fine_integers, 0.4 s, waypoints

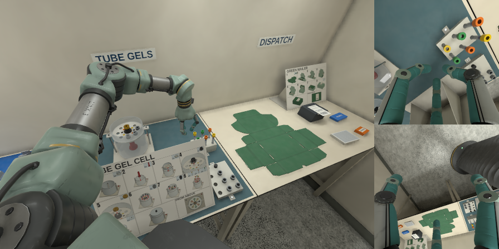R 309 -461 1345, 0 0 -100, 0 100 0, 142, tips 0 -82 147, 71 41 147, -71 41 147. L 579 359 1027, 6 -4 -100, 66 -75 7, 27, tips 0 22 147, 18 -11 147, -19 -11 146. Base. Head 33 40. Camera 97 45 1548, 64 41 -65, 54 -84 0
30917,-46088,134489,-5,-31395,-18,14210,0,-8182,14668,7070,4080,14674,-7071,4081,14674,57949,35879,102739,28822,10936,602,2745,0,2178,14666,1848,-1064,14651,-1907,-1110,14624,0,0,0,5718,7005

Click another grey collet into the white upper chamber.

30854,-46140,134474,-9,-31387,-12,14210,0,-8180,14669,7068,4079,14675,-7068,4079,14675,55476,20023,99164,28477,12924,215,2712,0,2100,14636,1785,-1016,14616,-1914,-1126,14619,1,-3,0,5710,7005
